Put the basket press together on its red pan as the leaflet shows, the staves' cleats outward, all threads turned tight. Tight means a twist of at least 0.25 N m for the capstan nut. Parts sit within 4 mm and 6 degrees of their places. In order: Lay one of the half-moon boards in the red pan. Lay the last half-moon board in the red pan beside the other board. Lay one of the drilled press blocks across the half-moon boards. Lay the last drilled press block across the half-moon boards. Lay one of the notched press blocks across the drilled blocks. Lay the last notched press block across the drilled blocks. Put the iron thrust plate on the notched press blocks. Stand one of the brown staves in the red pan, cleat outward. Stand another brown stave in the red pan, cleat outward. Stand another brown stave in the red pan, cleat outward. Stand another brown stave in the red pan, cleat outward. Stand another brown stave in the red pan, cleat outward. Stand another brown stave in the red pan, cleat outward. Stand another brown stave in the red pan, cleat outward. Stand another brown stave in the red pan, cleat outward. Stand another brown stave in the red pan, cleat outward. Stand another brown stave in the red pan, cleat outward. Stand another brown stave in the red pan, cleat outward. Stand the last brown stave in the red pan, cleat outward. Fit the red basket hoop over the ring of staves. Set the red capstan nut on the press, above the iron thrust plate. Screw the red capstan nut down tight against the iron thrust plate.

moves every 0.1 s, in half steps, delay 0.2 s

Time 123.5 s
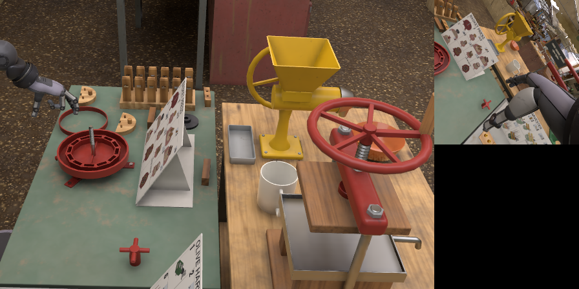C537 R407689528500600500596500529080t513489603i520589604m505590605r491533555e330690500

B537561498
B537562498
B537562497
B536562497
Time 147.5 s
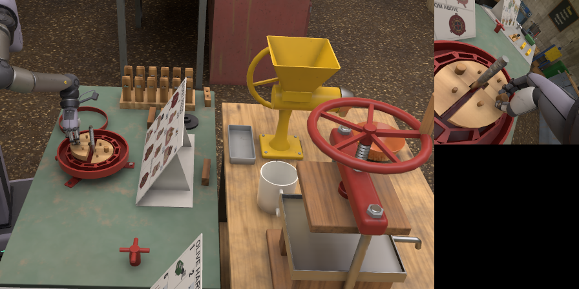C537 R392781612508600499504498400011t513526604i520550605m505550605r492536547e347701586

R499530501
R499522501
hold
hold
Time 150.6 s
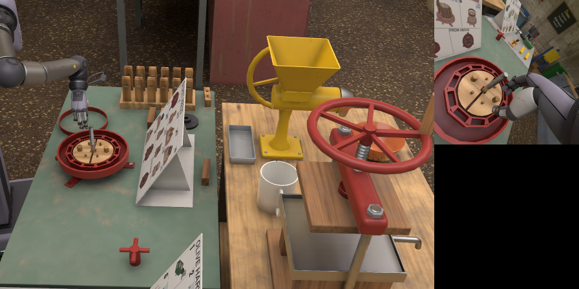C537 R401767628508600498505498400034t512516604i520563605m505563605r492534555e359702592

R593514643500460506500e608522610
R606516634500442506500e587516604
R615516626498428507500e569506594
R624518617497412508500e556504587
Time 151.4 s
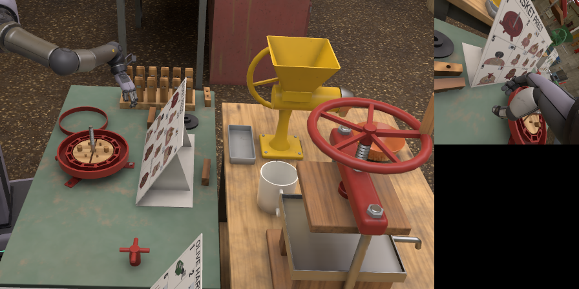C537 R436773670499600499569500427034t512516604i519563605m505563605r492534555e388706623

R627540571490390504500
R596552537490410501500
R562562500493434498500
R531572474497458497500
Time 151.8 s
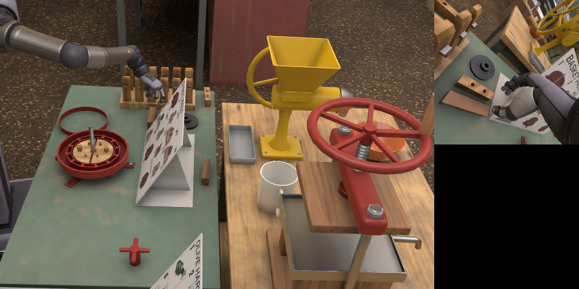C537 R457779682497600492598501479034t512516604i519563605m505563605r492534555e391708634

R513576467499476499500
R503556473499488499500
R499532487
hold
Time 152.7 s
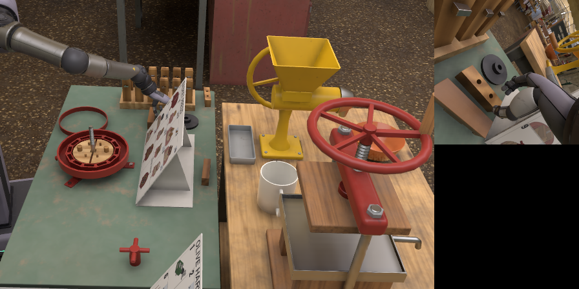C537 R461792678499599489600500498034t512516604i519563605m505563605r492534555e390713635

R497496500
hold
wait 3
R496512501
R496524501
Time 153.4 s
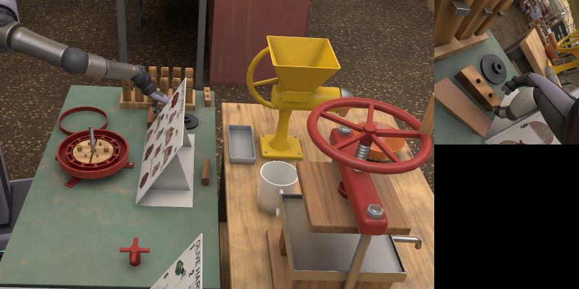C537 R461792677500599489600500498034t512516604i519563605m505563605r492534555e390713634

R497536500e495526510
R497536500
R497526500
hold
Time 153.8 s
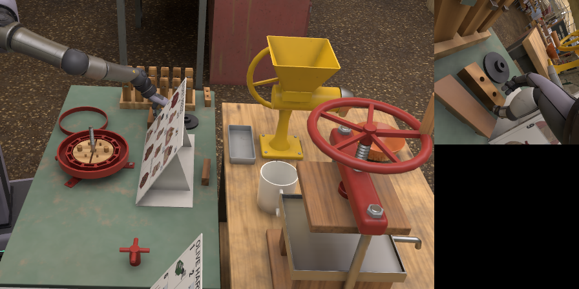C537 R461797677499599489600500498034t512516604i519563605m505563605r492534555e390716636

hold
Rt500504500i500497500m500496500
Rt500505500i500496500m500495500
R499498501
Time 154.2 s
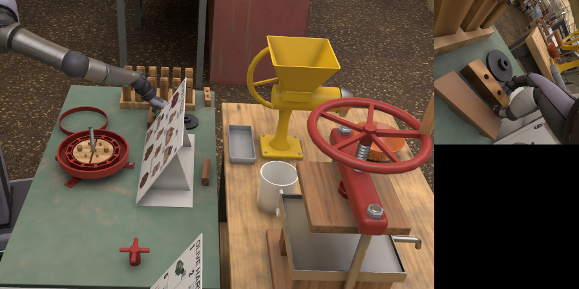C537 R461799677499599489600500498033t512517604i519562605m505562605r492534555e390717636

Rt500504500i500496500m500495500
Rt500504500i500496500m500495500
Rt500499500i500496500m499500500
Rt500501500i500501500m500499500
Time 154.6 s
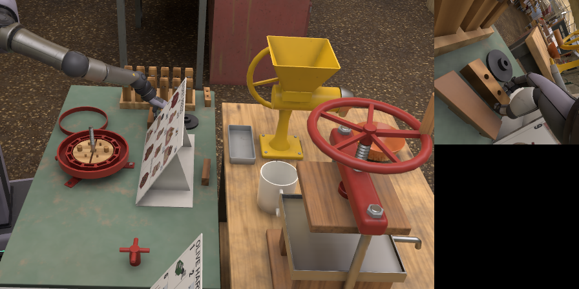C537 R461799677499599489600500498023t513521605i520557605m506557606r492534555e390717637

Rt501508498i500498499m500496498
Rt502517495i499494498m500492497r500500498
Rt502521493i499491497m500490496
Rt502519494i499491498r500500497
hold
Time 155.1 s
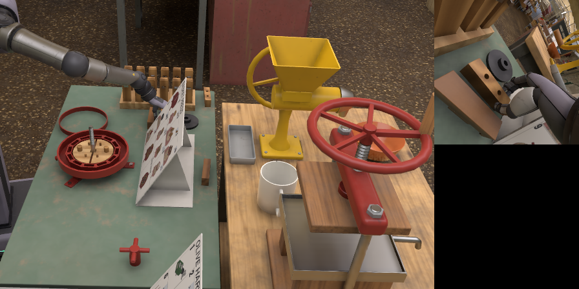C537 R461799677499599489600500498021t513523604i519557605m506556605r492534554e390718637

Rt501518495r500500498
Rr500500498
hold
Rt501518494r500500498
hold
R499478501r500501498
R499442501
R499398501
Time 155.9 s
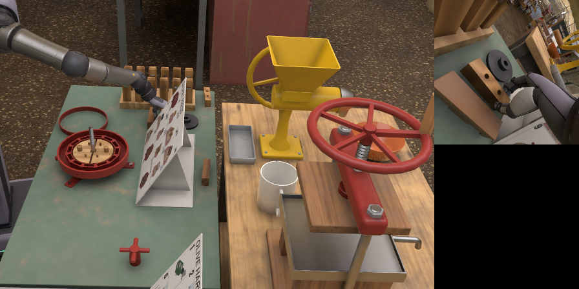C537 R461799677499599489600500498021t513523604i520556605m506556605r492534549e390717636

R497364500r500501499e498434450
R496342501
R494334500
R493332495500496500500
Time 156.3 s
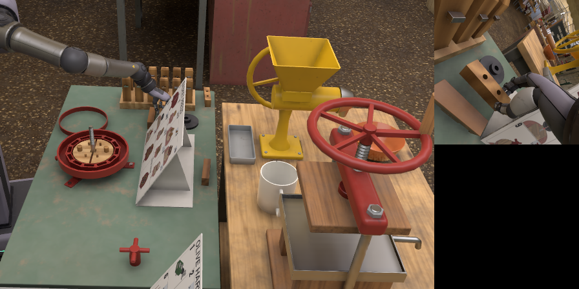C537 R461783677500599489600500498021t513523604i520557605m506556605r492535548e390708630

R488334487500492500500e481432450
R476346468501480501500e468442432
R460364442501466501500e448454407
R443400411501448501500e422474382
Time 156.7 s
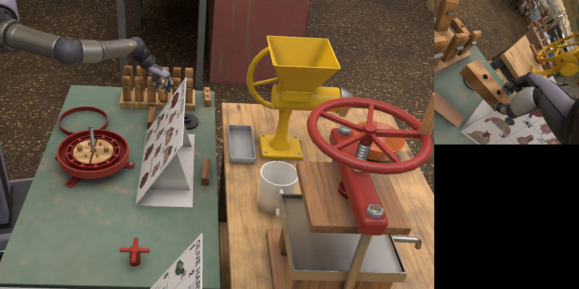C537 R460756676501599490600500501021t513523604i520557605m506556605r492536548e387696622

R429446386503434500500
R421484369503424500500
R419508360504418502500
R424514358503414503500
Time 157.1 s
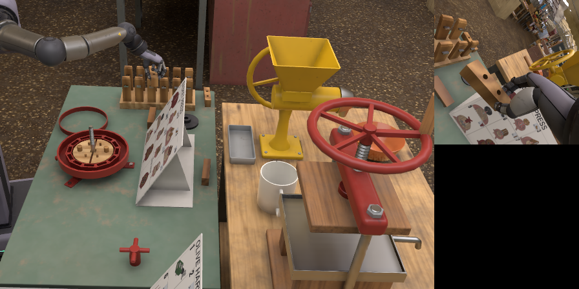C537 R451741661503600491596500529021t513523604i520557605m506556605r492536548e373694602

R433510355503410503500
R443500352504408502500
R450488348504404502500
R447480348504402502500
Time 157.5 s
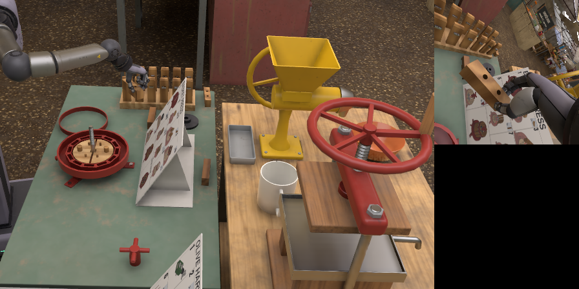C537 R439743638505600493571501571021t513523604i520557605m506556605r492536548e355698589

R437476354504402502500e487492495
R422482376504414502500
R408498411503434500500
R406534445501456501500
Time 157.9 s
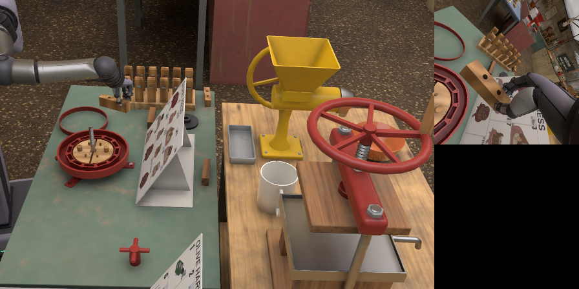C537 R430741614506600498524501597021t513523604i520557605m506556605r492536548e350698587

R421580470500474503500
R443622485
R471646494
R486652499499498501500
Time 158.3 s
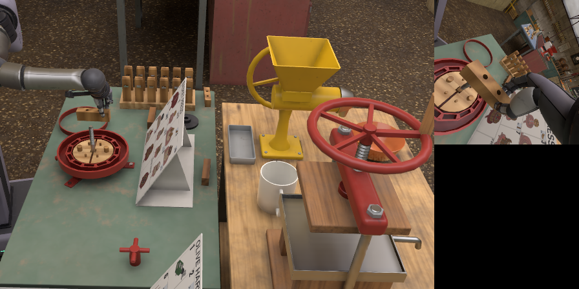C537 R416747604506600501499499600021t513523604i520557605m506556605r492536548e343700585

R494642500
R497614500
R497570500
hold
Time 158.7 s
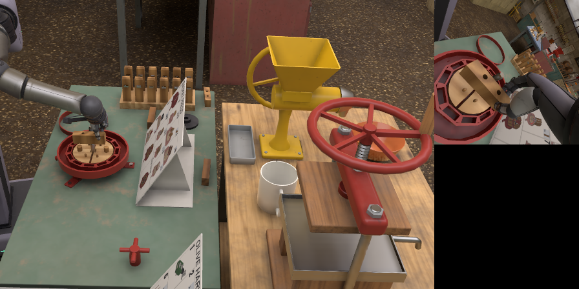C537 R413772604505600501498499600021t513523604i520557605m506556605r492536548e347701586

hold
hold
hold
hold
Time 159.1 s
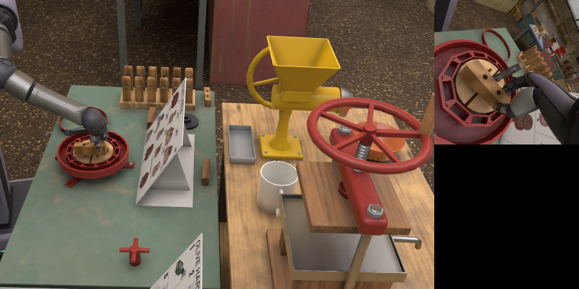C537 R413778604505600500498500600021t513523604i520557605m506556605r492536548e349701587

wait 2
R501504501501500501500
R503512500501500504500
R504518502
R501518501
R501512501
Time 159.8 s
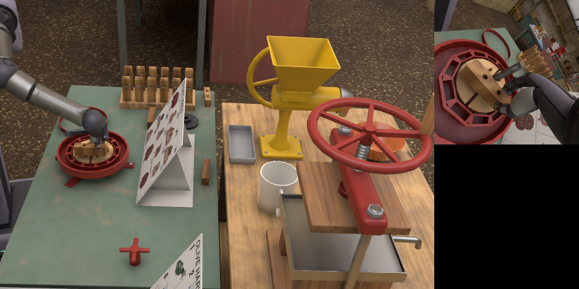C537 R413780604504600501498499600021t513523604i520557605m506556605r492536548e351701587

R499506501
hold
hold
hold
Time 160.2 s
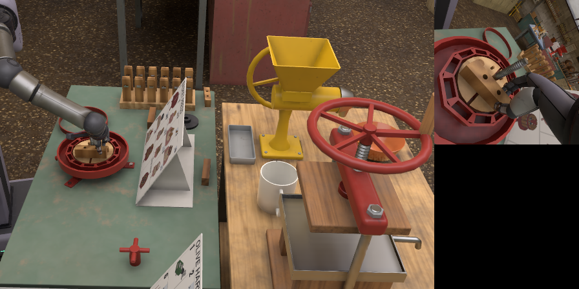C537 R414782604503600501498499600021t513523604i520557605m506556605r492536548e352701588

R500502503500498500500
R500508503t501513496i500493498m499492497r500501499
Rt500505499i500498499m500497499r500500499
Rt500499500i500501500m500501500r500499500
R499500501t500498500i499503500m500502500r500499501
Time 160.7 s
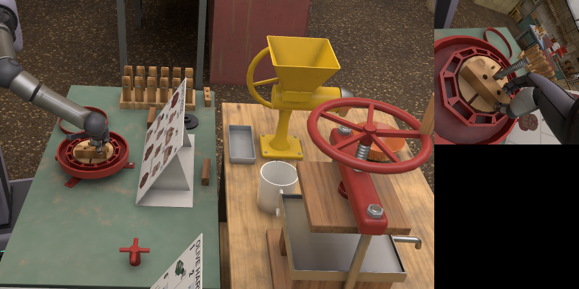C537 R414783604503600501497499600021t513522604i520557605m506556605r492536547e353701588

Rt500497500i500504500m500503500r500500501
Rt500496500i500504500m500504500
Rt500494500i500505500m500506500r500499503
Rr500499505
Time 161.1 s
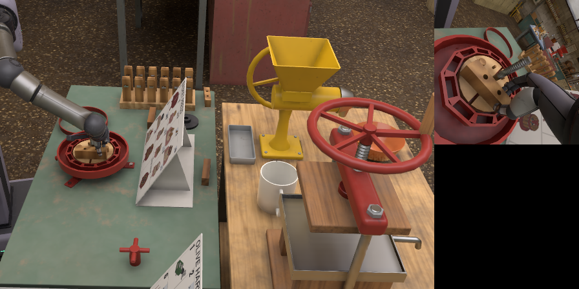C537 R413783604503600501497499600028t513519604i520561605m506560605r492535548e353701588

Rt500497500r500498505
Rr500499505
Rm499500500r500500503
hold
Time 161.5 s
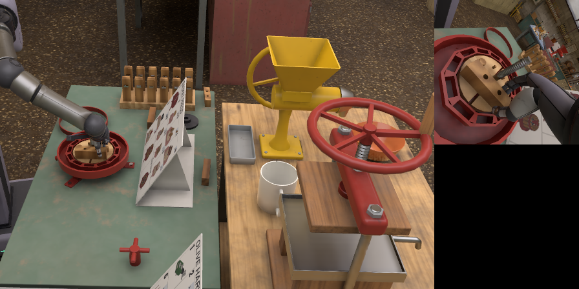C537 R413783604503600501497499600037t513515604i520564605m506564605r492533553e353701588

hold
R498464504500498500500
R500428508500492500500
R503394527500468500500
R508384550499442501500
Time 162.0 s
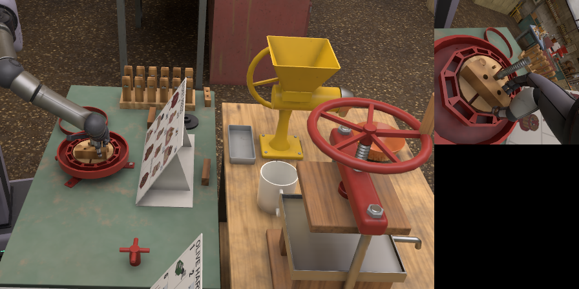C537 R414782604503600501497499600037t513514604i520564605m505564605r492534555e353701588

R510402583499420501500
R511428607497414503500
R508460607499426501500
R506482587499446501500
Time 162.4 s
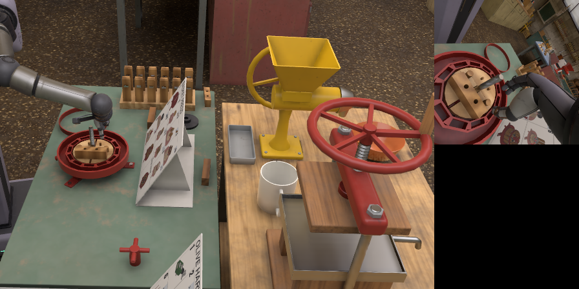C537 R414765610503600502471499596037t513514604i520564605m505564605r492534555e353699588

R502494552501468501500
R500500527
R498500510
hold
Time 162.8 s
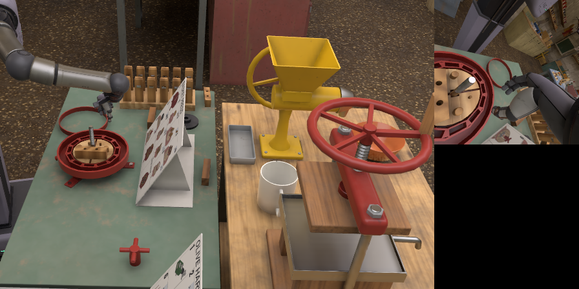C537 R416760626502600502439499579037t513514604i520564605m505564605r492534555e363697594

hold
hold
B500504498
B501512495
B502520491
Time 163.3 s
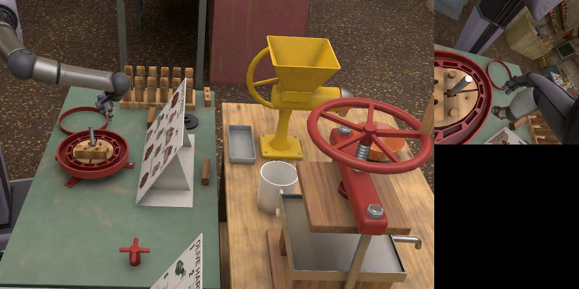C537 R416760626501600503438499578037t513514604i520564605m505564605r492534555e363697594

B503528488
B503536485
B504544482
B504551479
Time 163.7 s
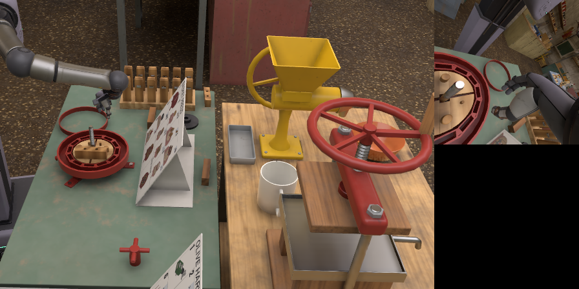C537 R413760632501600503440499580037t513514604i520564605m505564605r492534555e358696603

B505556476
B506561474
B507565472
B507569470
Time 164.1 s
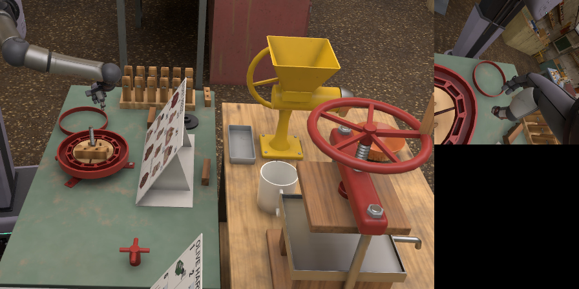C537 R405760646502600502445499584037t513514604i520564605m505564605r492534555e348696622

B507571469
B507573469
B507573469
B507572470
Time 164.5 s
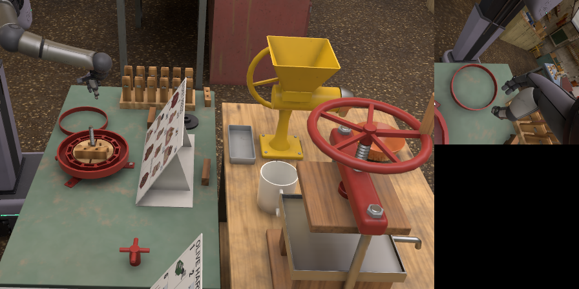C537 R396760666502600502453499588037t513514604i520564605m505564605r492534555e338697647

B507570470
B507567471
B507564473
B506560475
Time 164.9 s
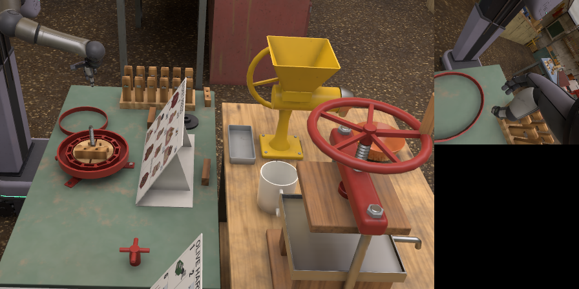C537 R389760687502600502461499592037t513514604i520564605m505564605r492534555e329697673

B505554477
B504548479
B504541482
B503534486
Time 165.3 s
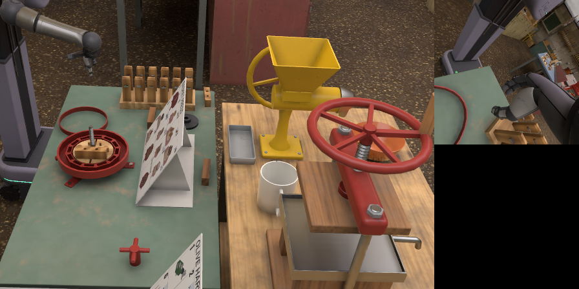C537 R385760705502600502468499595037t513514604i520564605m505564605r492534555e325697694

B502525489
B501517492
B501509496
B503503499
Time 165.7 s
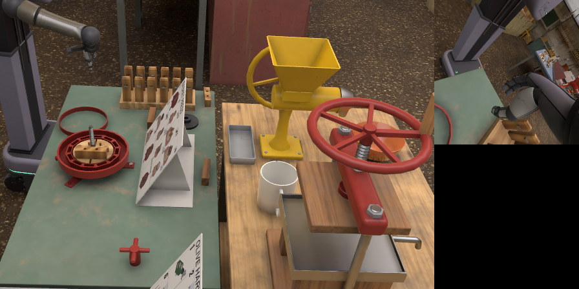C537 R384760715502600502472499596037t513514604i520564605m505564605r492534555e323697705

B510501499
B519502497
R506500503499500501500 B529504494
B539505493
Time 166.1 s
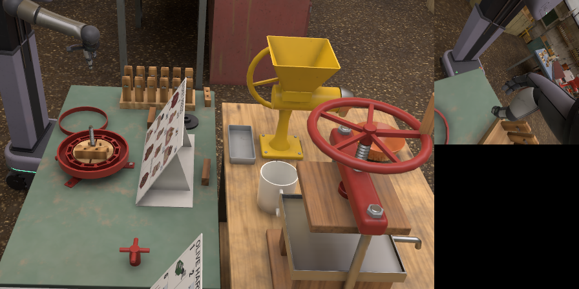C537 R385760715503600502472499596037t513514604i520564605m505564605r492534555e326697705

B547505492
B554506490
B560507489
B565508488
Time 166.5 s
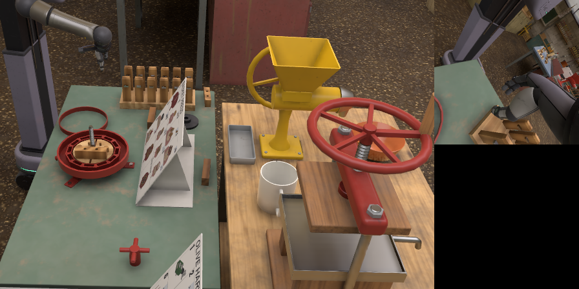C537 R401760713502600501474499597037t513514604i520564605m505564605r492534555e343696705

B568508488
B570508488
B570508488
B569508487
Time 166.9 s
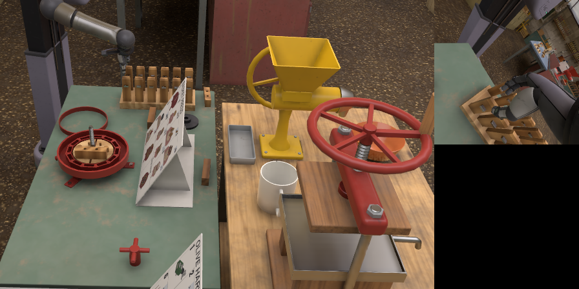C537 R425760710502600501478499598037t513514604i520564605m505564605r492534555e367696703

B567508488
B563507489
B557506490
B551506491
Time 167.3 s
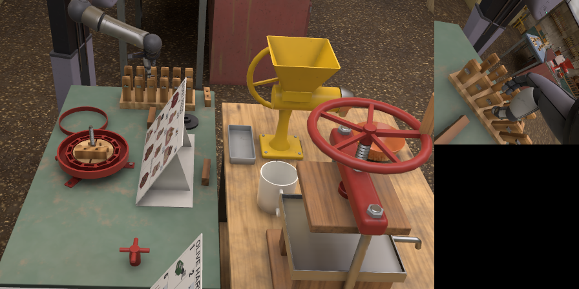C537 R448761705502600501481499598037t513514604i520564605m505564605r492534555e386696701

B543505492
B535504493
B525503495
B516502497
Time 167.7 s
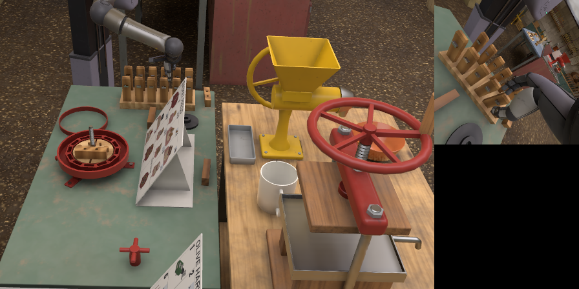C537 R469761701502600501484499599037t513514604i520564605m505564605r492534555e408696698

hold
hold
hold
hold
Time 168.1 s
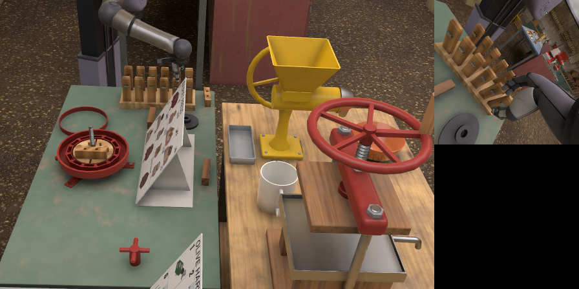C537 R473761699502600501485499599037t513514604i520564605m505564605r492534555e411696698

hold
hold
hold
hold
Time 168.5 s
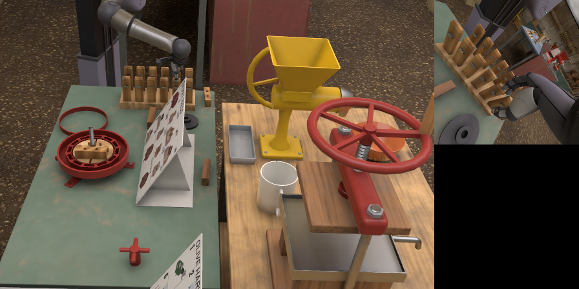C537 R473760699502600501485499599037t513514604i520564605m505564605r492534555e411696698

R505476509500494500500
R516456518500482500500
R545454543500456500500
R573470568499426501500t500498500i500502500m500502500
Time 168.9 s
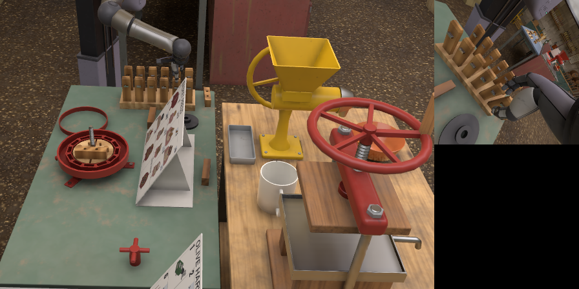C537 R473759700502600501483499599037t513514604i520564605m505564605r492534555e412696698

R601492592499400501500
R614512610497386503500t500496500i500504500m500504500
R608530624499376501500t500496500i500504500m500504500e674508590
R595544633497374500500t500496500i500504500
